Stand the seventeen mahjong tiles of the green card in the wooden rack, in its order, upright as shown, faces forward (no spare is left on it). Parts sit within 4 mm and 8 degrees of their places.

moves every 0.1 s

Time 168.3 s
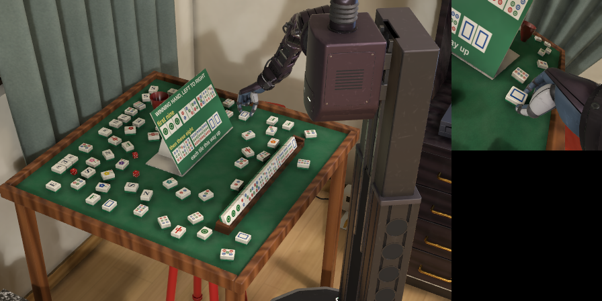C534 R513833797489597477410500544013t513520604i513556605m505536561r492534554l482533549e554738761

R504465493501496500500i502482494m500500497l501501498
R509461484502489500500r500500498l501501498
R516461472505480501500m500500497r500500498l500500498
R523465462508472503500r500500498l500500498
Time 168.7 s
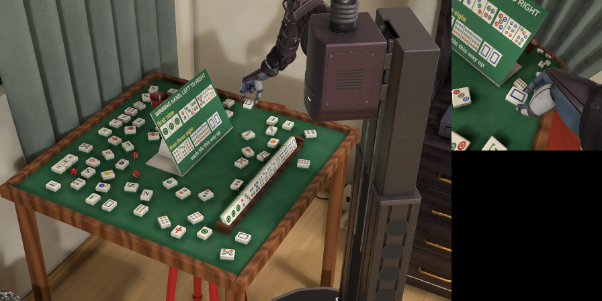C534 R518818791492597479405498530013t512520604i513555605m505537558r492534552l482534546e552716767

R529472457510468505500
R532478457512467508500m500500497r500500498l500500498
R533483458513468511500
R532488460514469513500
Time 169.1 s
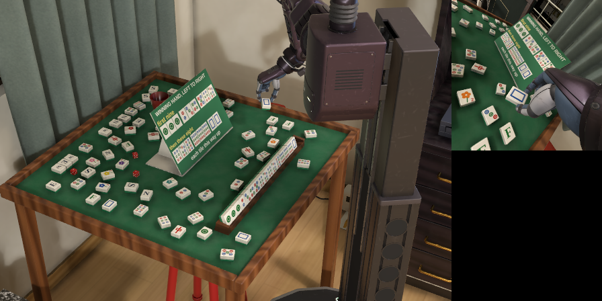C534 R530808774488599493402487483013t512520604i513555605m505537555r492533549l482534544e544706768

R532492461516470514500t503519494m500501498r500501498l500501499
R531495463518473516500
R530499466520476518500
R529502468522478519500t501518495r500501499
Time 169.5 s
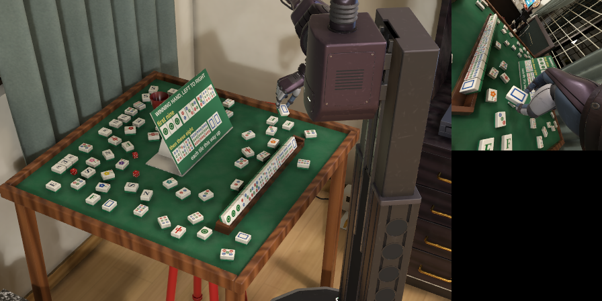C534 R543806760465593510422477442013t514521604i513556605m505537553r492534548l482535543e549709768

R527507472524480519500
R526511475526483519500
R523515481527487517500e543526492
R520518486525491514500e544525488
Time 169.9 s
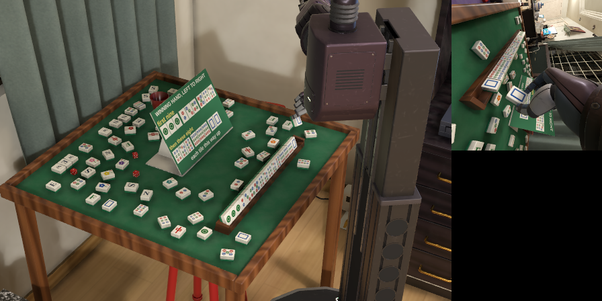C534 R553809750437572529444485418013t513521604i513556605m505537553r492535547l482535543e565720766

R516522490522494511500e540526485
R511524493517496508500
R506520496510498504500
R501514498504499501500
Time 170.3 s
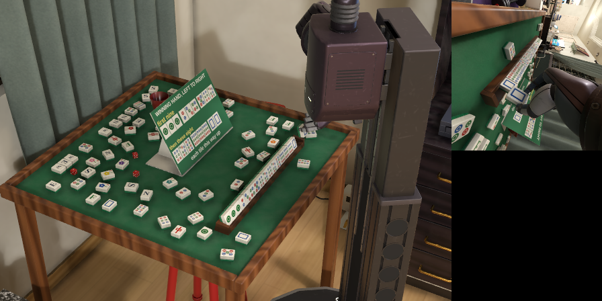C534 R559818748427555541451499413013t513521604i513556605m505537553r492535547l482535543e579730760

R499507499
hold
R500500499
hold
hold
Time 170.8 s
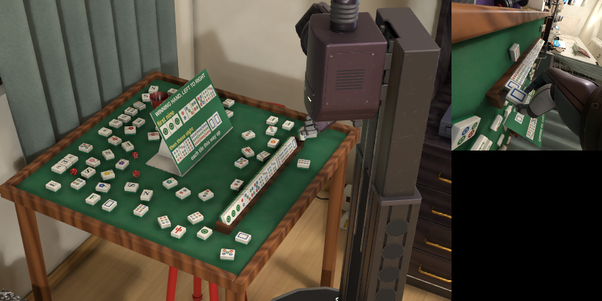C534 R559820748427554541451500413013t513521604i513556605m505537553r492535547l482535543e580732759

hold
hold
hold
R498500500
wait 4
R496500500
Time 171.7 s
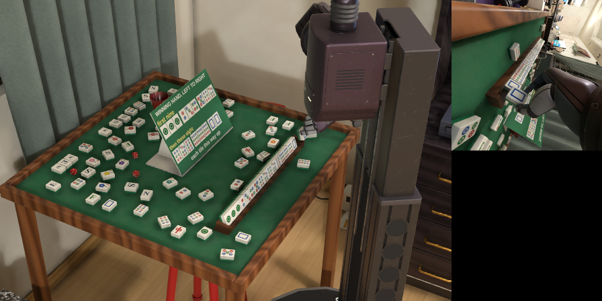C534 R558820748427554541451500413013t513521604i513556605m505537553r492535547l482535543e580732759

R494501501
R494502502
R494502501
R494502500
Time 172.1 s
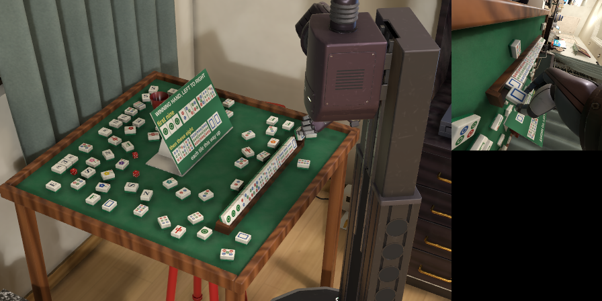C534 R556821749427554541451500413013t513521604i513556605m505537553r492535547l482535543e579732760

R494502500
R496501498
R497501496
R499501496
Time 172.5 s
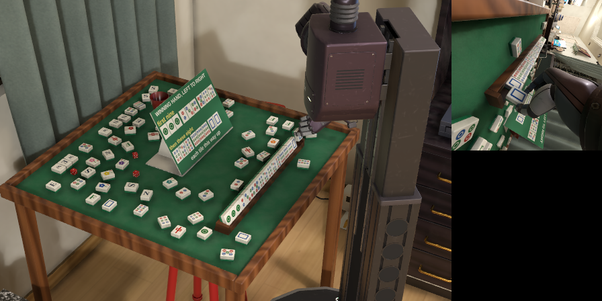C534 R555822749427554541451500413013t513521604i513556605m505537553r492535547l482535543e579733760

R500502498
R500503499
R500503498
R501503498
